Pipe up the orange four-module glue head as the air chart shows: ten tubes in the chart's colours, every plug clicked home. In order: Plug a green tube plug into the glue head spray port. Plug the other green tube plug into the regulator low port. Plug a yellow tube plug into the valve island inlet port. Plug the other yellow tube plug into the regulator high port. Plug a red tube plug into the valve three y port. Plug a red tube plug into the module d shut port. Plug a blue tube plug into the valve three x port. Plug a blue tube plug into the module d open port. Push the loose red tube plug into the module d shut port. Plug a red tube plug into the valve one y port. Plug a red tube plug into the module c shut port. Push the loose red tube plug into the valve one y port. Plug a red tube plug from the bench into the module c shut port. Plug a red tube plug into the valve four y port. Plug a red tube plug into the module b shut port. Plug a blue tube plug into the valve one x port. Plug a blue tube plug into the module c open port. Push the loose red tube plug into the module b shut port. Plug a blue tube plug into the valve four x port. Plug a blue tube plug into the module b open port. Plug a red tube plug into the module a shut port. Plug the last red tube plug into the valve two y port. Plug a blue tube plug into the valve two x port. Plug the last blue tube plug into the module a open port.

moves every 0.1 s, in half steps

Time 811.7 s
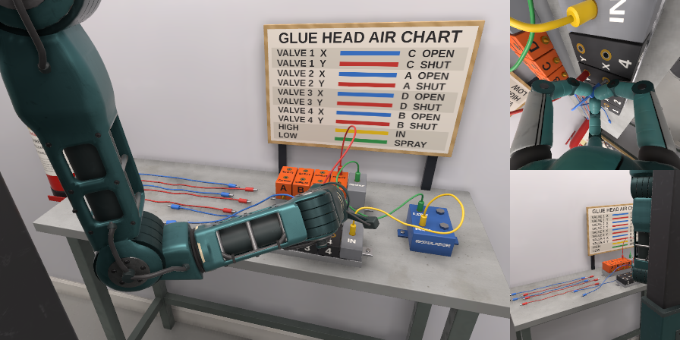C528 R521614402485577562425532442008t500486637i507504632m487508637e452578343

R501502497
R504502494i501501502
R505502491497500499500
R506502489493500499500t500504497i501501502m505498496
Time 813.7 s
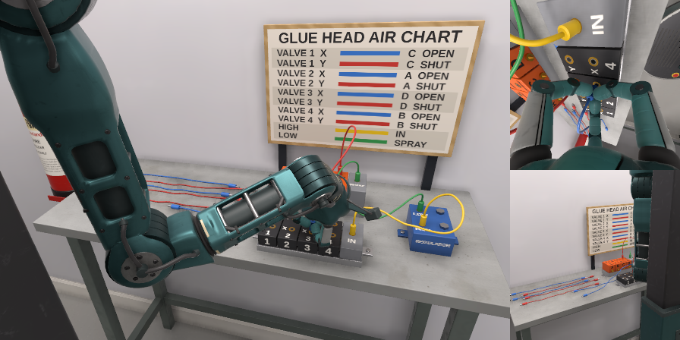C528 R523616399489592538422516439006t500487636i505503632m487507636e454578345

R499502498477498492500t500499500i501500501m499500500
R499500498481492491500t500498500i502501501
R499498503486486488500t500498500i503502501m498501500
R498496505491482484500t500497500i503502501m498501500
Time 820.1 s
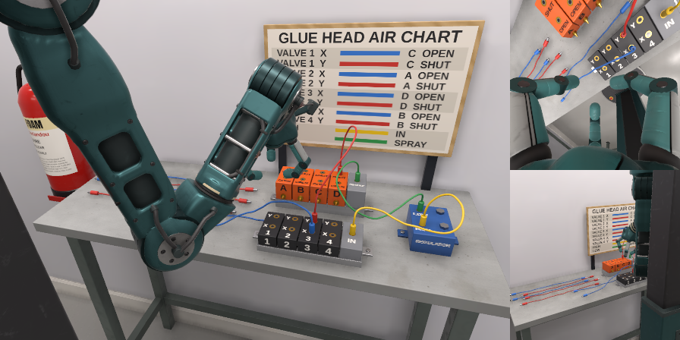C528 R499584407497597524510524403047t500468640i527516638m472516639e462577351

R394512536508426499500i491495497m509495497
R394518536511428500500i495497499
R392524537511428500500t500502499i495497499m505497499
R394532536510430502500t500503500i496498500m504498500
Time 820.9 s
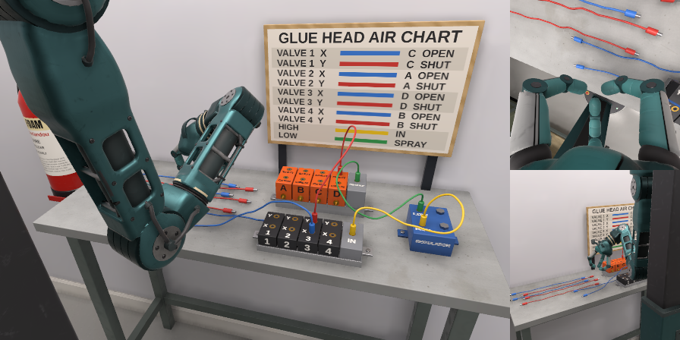C528 R457598421471594520585535460019t500480634i515508634m486508634e454578352

R424582525505440513500t500504498i493496496m507496496
R435594521502444514500t500499502i504502503m495503503
R448598515500452515500m496502502
R464582508495468513500
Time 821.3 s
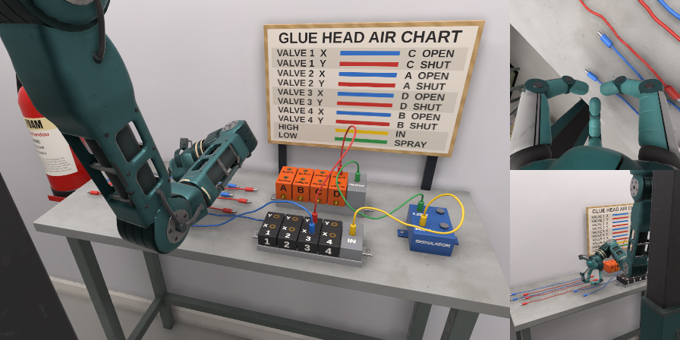C528 R444617424456590507590544493021t500480636i516509636m484509636e456576359

R480558504493486509500
R492530501495496504500
hold
hold
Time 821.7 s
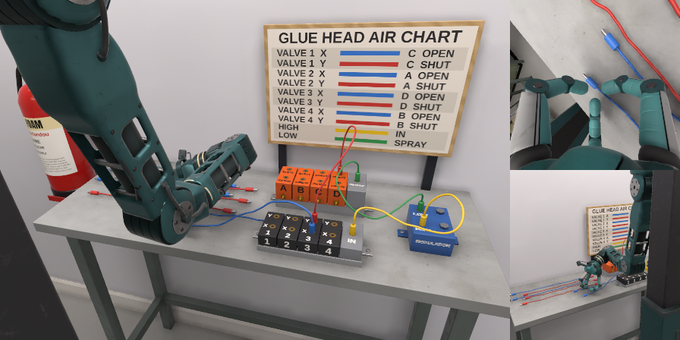C528 R442623425454589503588546495023t500480636i517510636m482510636e457575362

hold
R491514495500510500500t500501500
R483526490501518502500t500503499i497498498m503498498
R481530491501514502500t500501500i499499500m501499500
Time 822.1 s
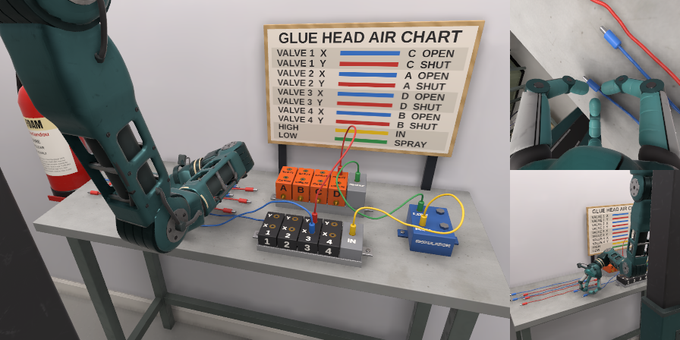C528 R440626423453588506587547488021t500482636i516509636m483510636e455576359

R485524495t500503499i497498498m504498498
R491520499t500505497i494496496m506496496
R496518502t500502501i499499501m501499501
R499514503t500503502i498499502m502499502
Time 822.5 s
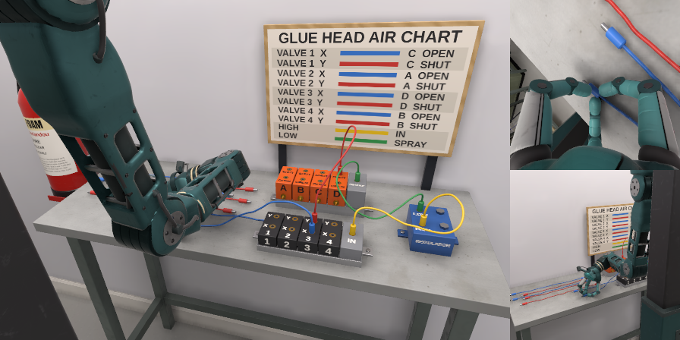C528 R438629423453588507587547488014t500485634i513508634m486508635e454577357

R498512501t500502502i503501502m498501502
R498514501
Rt500503502
Rm498501501
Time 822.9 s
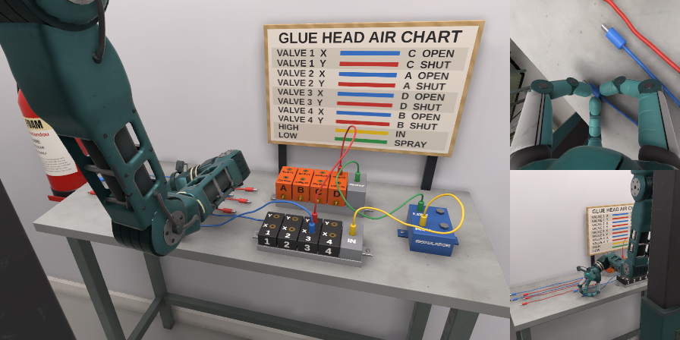C528 R438629423453588507587547488015t500486635i515509635m486508635e454577358

Ri501501501
Rt500502502
Rt500502502
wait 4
Rt500500501i497498498m502499499
Rt500503499i493496496m506497497
Rt500505497i490494493m509495494
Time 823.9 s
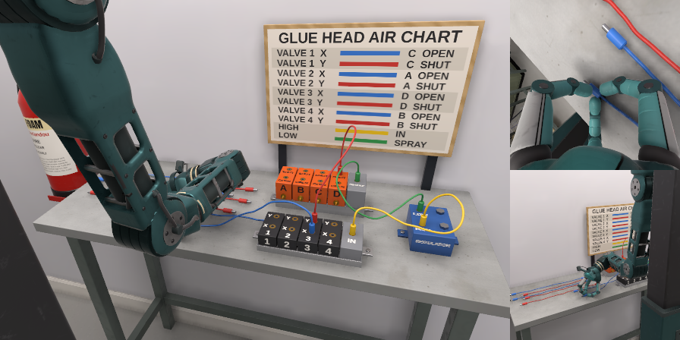C528 R438629423453588507587547488013t500487634i513508635m486508635e454577358

Ri492496495
hold
hold
R500506500
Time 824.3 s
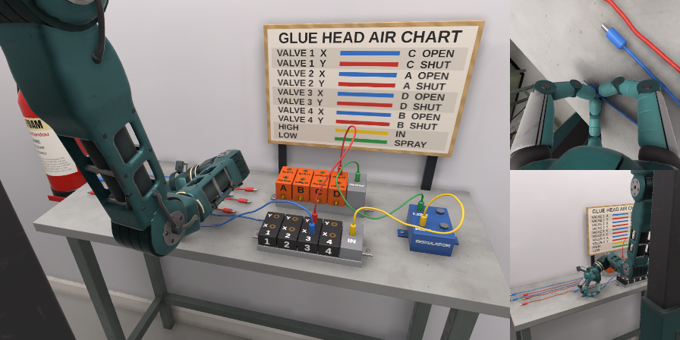C528 R438629423454588507588547488010t500491632i513508635m486508635e454577358

R500500500t500498502i495497497m506497497
Rt500491504i501501500m499501500
Rt500487505i506503502m495503502
R500500500t500487504i507504502m494504502
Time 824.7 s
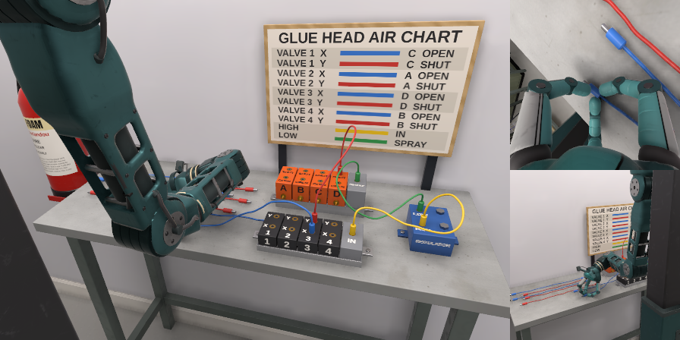C528 R438629423454588507587547488018t500482636i515509635m485509635e454577357

Rt500493502i507504502m493504502
Ri505503502m494503502
Ri504502501
Rm496502502
R502500499t500501500
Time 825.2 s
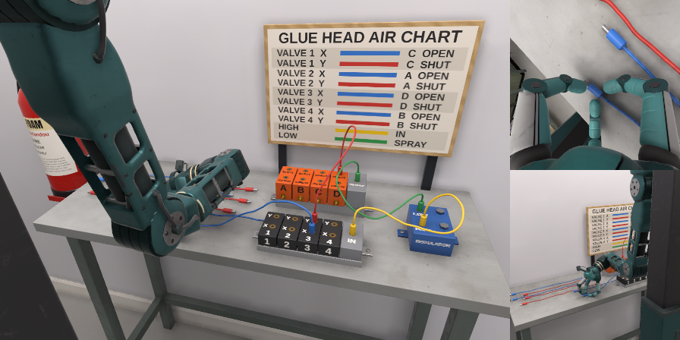C528 R438629423453588507587547488029t500477637i520512636m481511636e454577357

R508490499i503502502
R514478498i502501502
R517470499i499499500m501500500
R516470498m502499499
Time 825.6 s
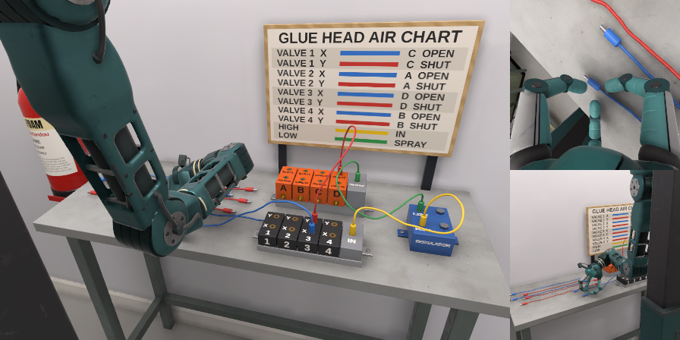C528 R441624423453588507587547488031t500478637i522512637m478513637e455577357

R510480498i497498499
Rm502499499
hold
hold
R492510501498496496500t500501500i499499500m502499500
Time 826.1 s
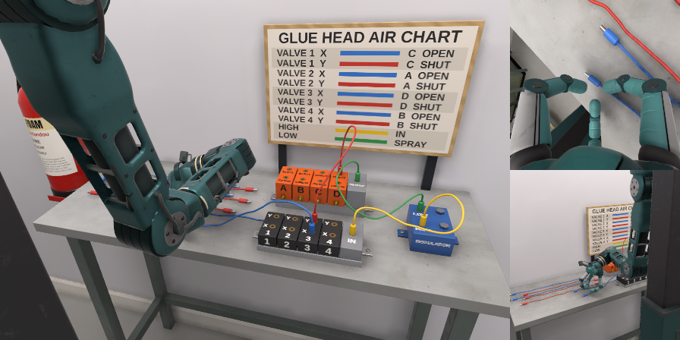C528 R441622423453588507587547488028t500478637i519511637m480511636e455577357

R485522500497494493500t500502498i497498498m503498498
R485526500t500502500i498499500m502499500
R488524498499498498500t500501499i498499499m502499499
R491520499t500504498i495497497m505497497
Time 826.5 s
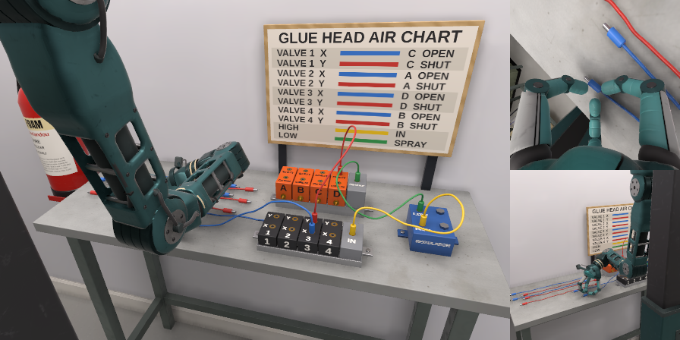C528 R439627423456590504589544490023t500480636i517510636m483510636e454577358

R496518500t500504500i497498500m503498500
R498514501i497498501m503498501
R500508500t500503501i498499502m502499502
R500508500t500503501i497498501m503498501
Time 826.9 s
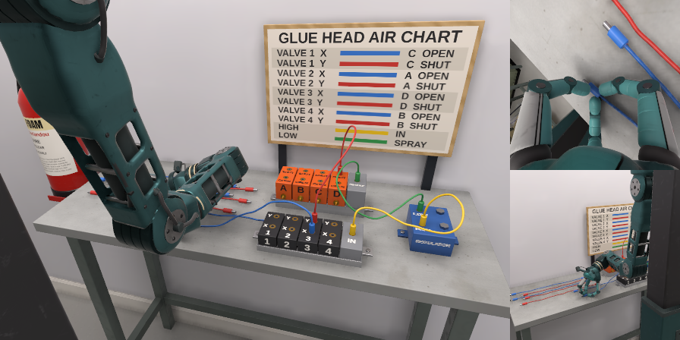C528 R438629423456590504589544490016t500483635i514508636m486508636e454577358

Ri496498500m504498500
Rt500503501i501500500m500500501
Rt500503501m499500500
hold
Rt500504501
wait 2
Rt500500499i498499499m503498498
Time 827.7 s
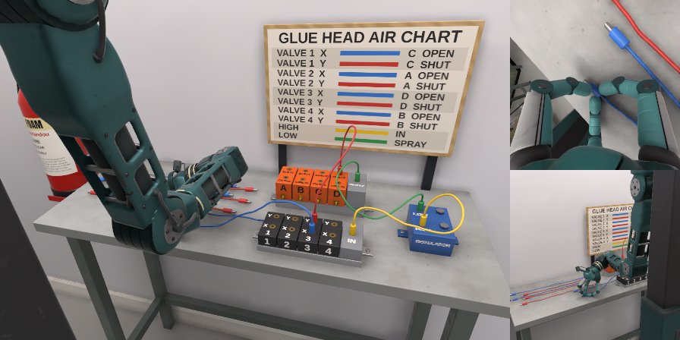C528 R438629423456589505589545490014t500485636i514508636m486508637e454577358

Rt500503498i494496496m507496495
Rt500506496i490494493m510494493
Rm510494493
hold
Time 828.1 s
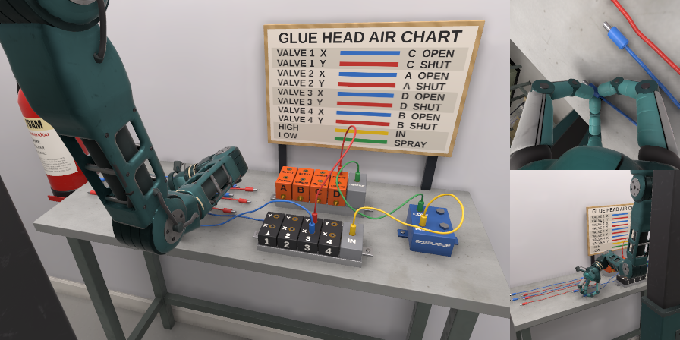C528 R438629423456590505589544490009t500489632i512507636m488507636e454577358

Rt500502500
hold
hold
R502494499
R502480499500500500500
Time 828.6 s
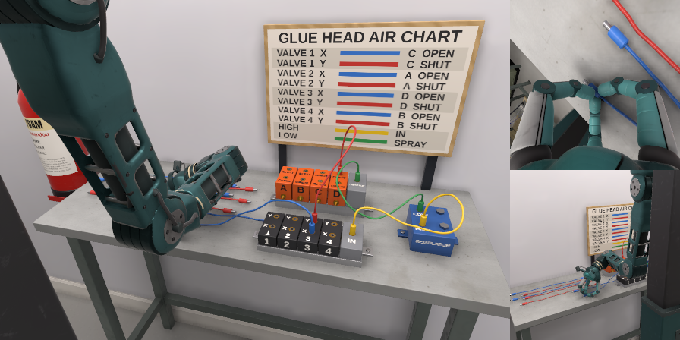C528 R438628423457590504589544490008t500491631i512507636m488507636e454577358

R504458500509502496500
R508442499518502486500
R523430499522504469500
R542424502522508454500
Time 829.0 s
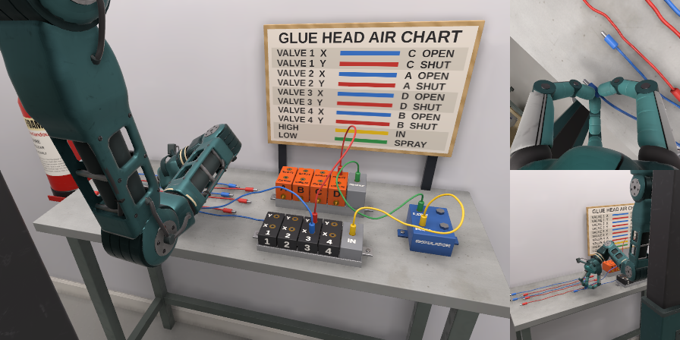C528 R441618423467593515594534493008t500491631i512507636m488507636e452578353

R568426506519516447500
R586434509513520447500
R600448510505524450500
R608458514501528456500
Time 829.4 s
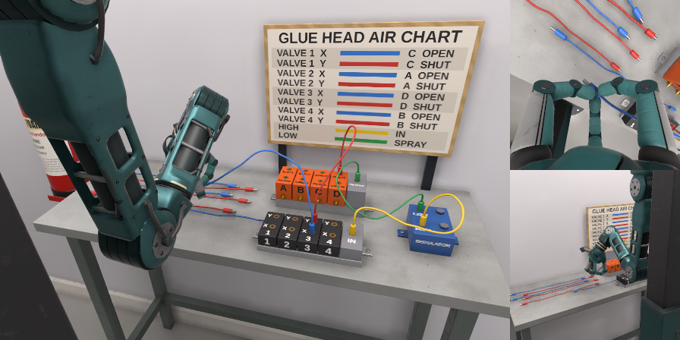C528 R461604425510596526598495479008t500491631i512507636m488507636e451578351

R612468514498528460500
R612476514495528461500
R615482515493528464500
R616486514490528465500
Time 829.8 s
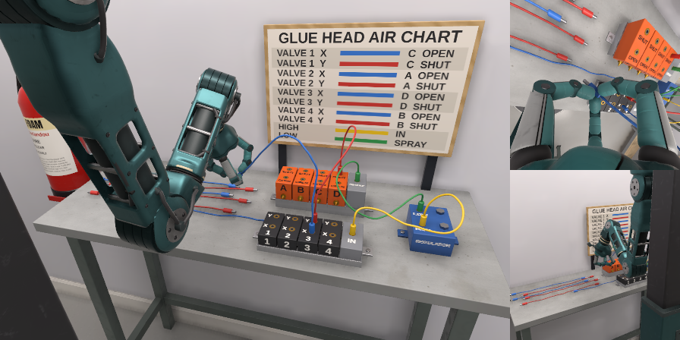C528 R486598428539590517587470461008t500491631i512507636m488507636e455576359

R619492515486528467500
R617496516484526468500
R617500516481526471500
R619504515479524472500
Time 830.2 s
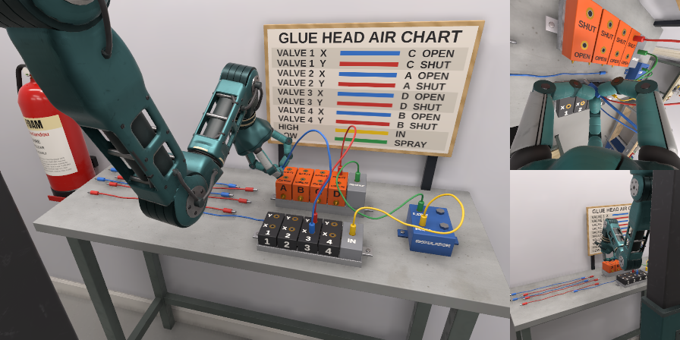C528 R511597430559581497569448451008t500491631i512507636m488507636e461573369

R620508517478522479500
R620512517478520488500
R618514518478516500500
R610518515478514509500
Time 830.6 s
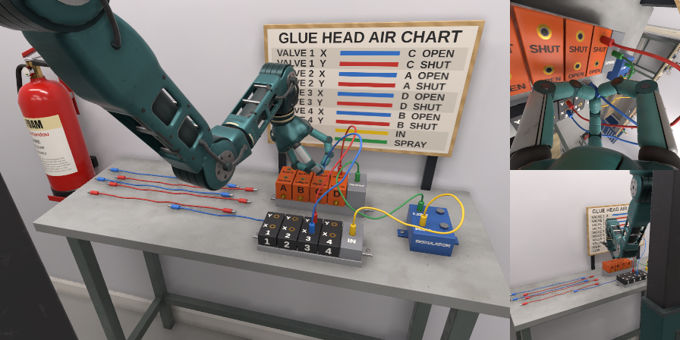C528 R535599433562575476559436451008t500491631i512507636m488507636e473564383

R584520510475510517500
R553518508472504521500
R526512504481500517500t500502501i490494493m510494493
R509506501492500508500
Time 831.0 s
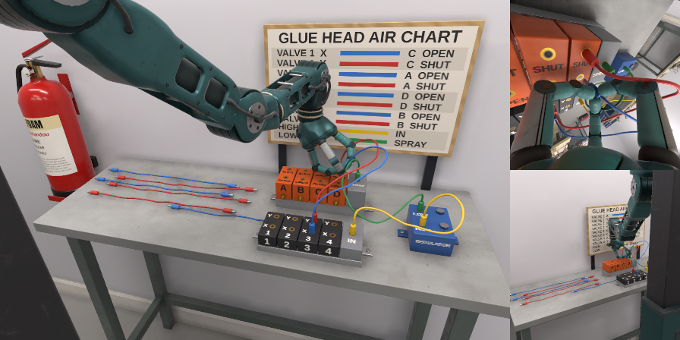C528 R545602434553576462564435459008t500491631i512507636m488507636e487548395

R499504498
Rt500502500i489494492m511494492
Rt500502500
Ri489493492
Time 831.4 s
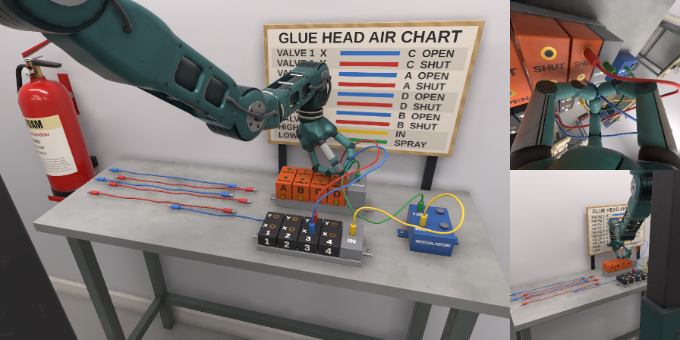C528 R545603433552576462565436459006t500493631i512507637m489507637e487548395

hold
Rm511493492
R500500500
Rt500501501
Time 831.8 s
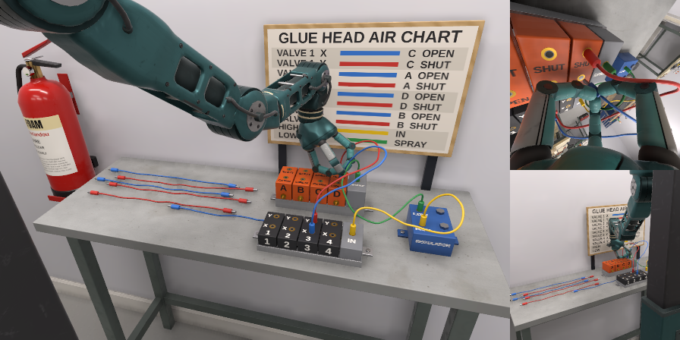C528 R545603434552576462565436459006t500493631i512507637m489507637e487548395

R499502503i488493491
R496508506502504499500m512493491
R495510504504504498500
R499508498
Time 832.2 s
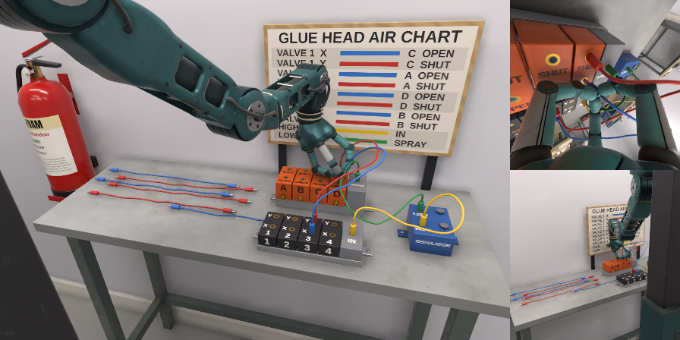C528 R544604434552577462564436457006t500494631i512507637m489507637e487548395

R501506493t500501501
R501506493
R501506493
hold
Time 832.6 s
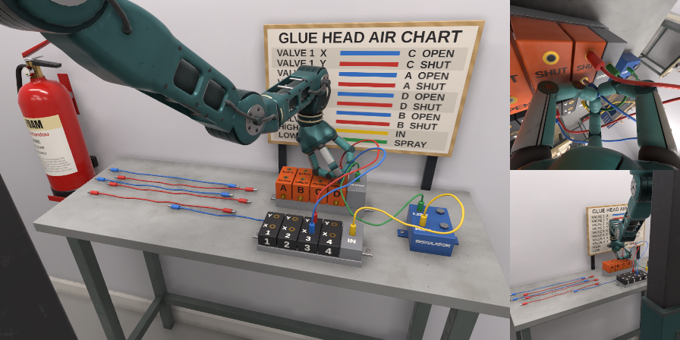C528 R545605433552577462564436457005t500494631i512507637m489507637e486549394

R500506496
hold
R500504500
R497504503
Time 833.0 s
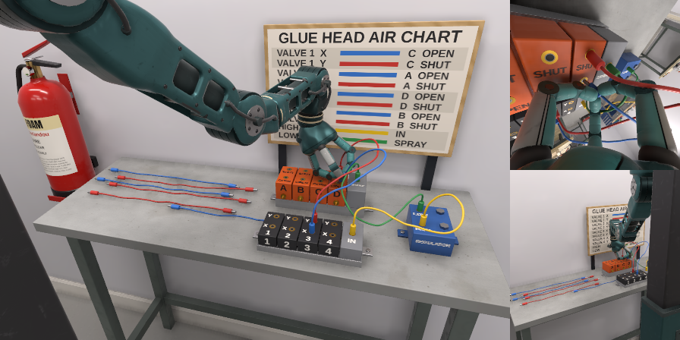C528 R545605433552577462564436457005t500495631i512507637m489506637e487549394

R494504507501500502500
R490504508502500506500
R490506508506500508500
R490506508506500508500i487493491
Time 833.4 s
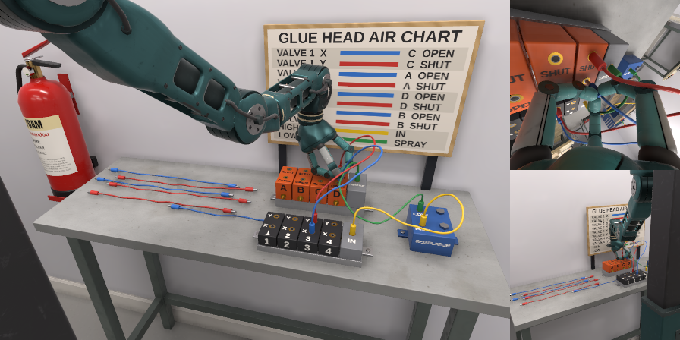C528 R544605434550579464565439455005t500495631i512507637m489507637e487548394

R490508508506500510500m513493491
R490508508506500510500
R492508506506500508500t500501501
R494506502502500506500
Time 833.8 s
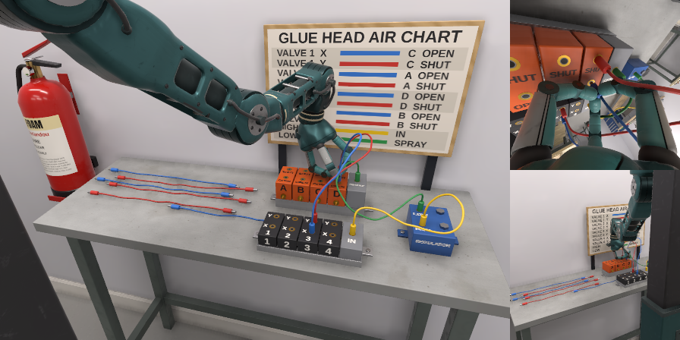C528 R542606435545583468569445453005t500494632i512507638m488507638e488548394

Rm513492490
hold
hold
hold
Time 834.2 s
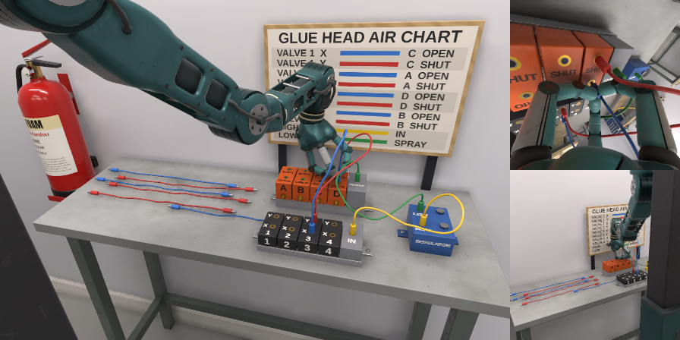C528 R542606435544584468569445453005t500494632i512507638m489507638e488548394

hold
hold
R501506502508504508500t500503499i485491489m515491488
R503508501514508514500t500506497i481489485m519489484
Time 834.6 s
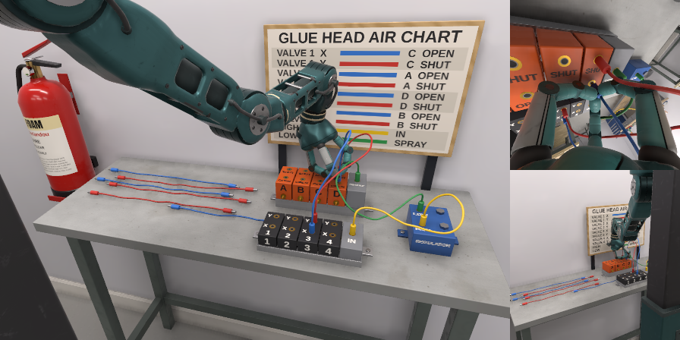C528 R542606435541586470570449450005t500494632i512507638m488507638e489548393

R503508501518506518500t500506496i480489484m520489483
R498508501517502521500
R499508503516500522500t500501499i486492488m514492488
R499508503513500521500t500493502i496498494m504498494
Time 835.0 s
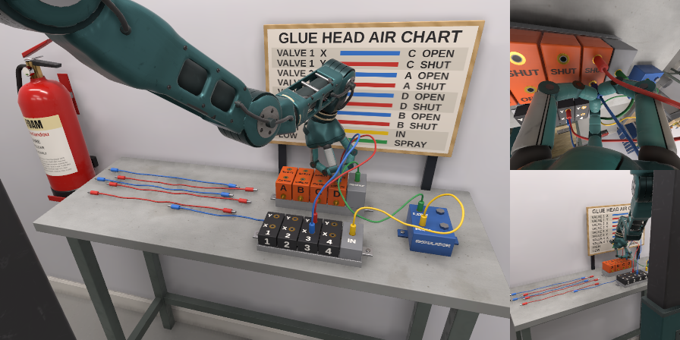C528 R542606435529594479574465443005t500494632i512507638m488507638e493548390

R499506503512504514500t500487504i503502498m496502498
R500502500513508510500t500487505i505503499m495503499
R502498499511510506500t500492503m495503500
R503494497511510506500
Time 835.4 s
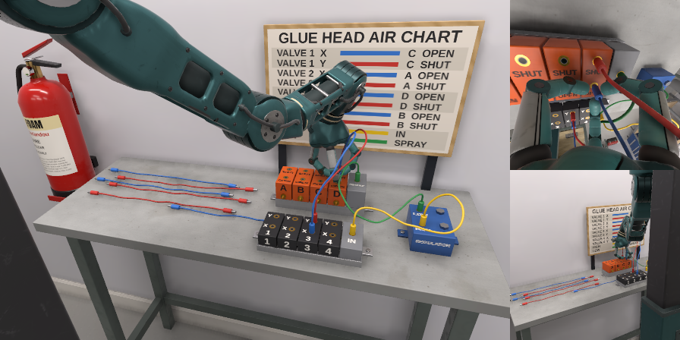C528 R542606436522597486573474437021t500481637i516509636m484509636e495549387

R503494497513510505500m499500500
R504494494512508504500
R505496496512508504500i499500500
R504496498510508504500
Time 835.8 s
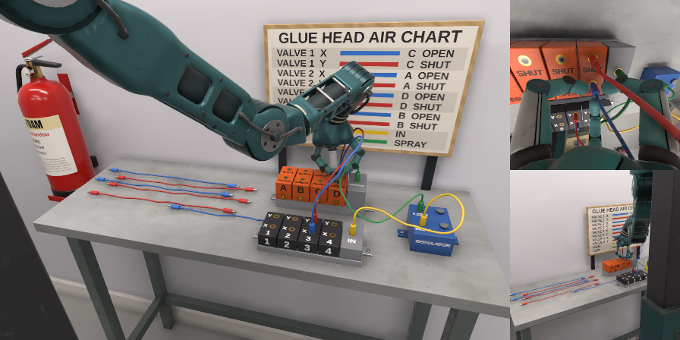C528 R543605435518598494570483430022t500481637i517510636m483510636e495551384

R502498499506506504500
hold
hold
Rt500503499i498499500m502499500
Rt500505499i496498500m504498500
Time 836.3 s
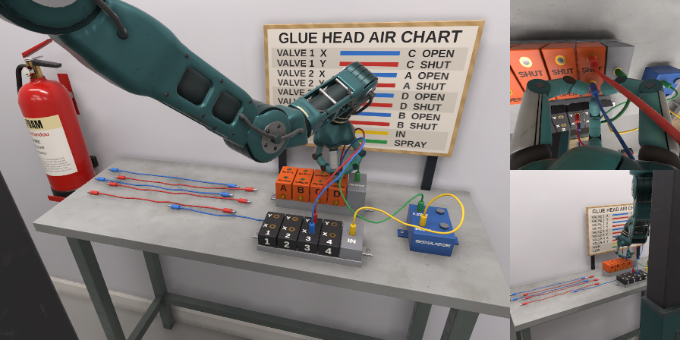C528 R543605435516599495569485429020t500482636i516509636m484509636e495551383

Rt500505500
Rt500504500i496498500m504498500
Rt500504500i496498500m504498500
Rt500504500i496498500m504498500
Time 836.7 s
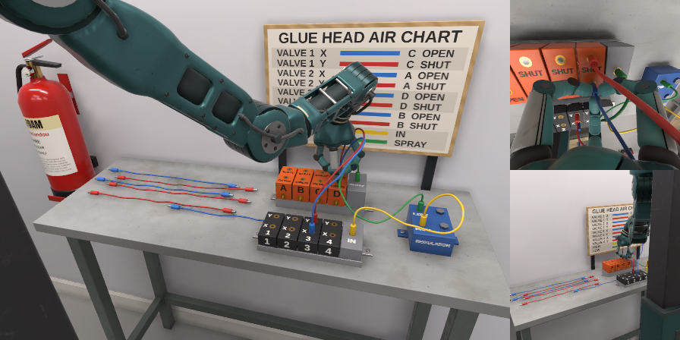C528 R543605435516599495569485429011t500487636i512507637m488507636e496551383

Rt500504500i499500500m501500500
Rt500504497i493496495m506496495
Rt500509493i487492490m513492490
Rt500513490i482490485m518490485
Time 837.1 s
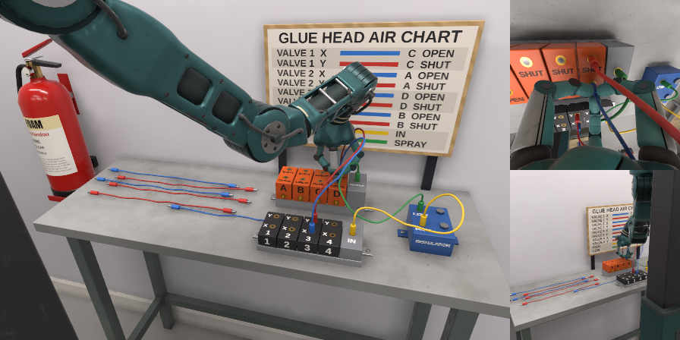C528 R543605435516599495569485429007t500489636i510506636m489506636e495551383

Rt500509493i487492490m513492490
R501504497i488493491m513493491
R502510499
R502514499t500510493i487492490m513492490
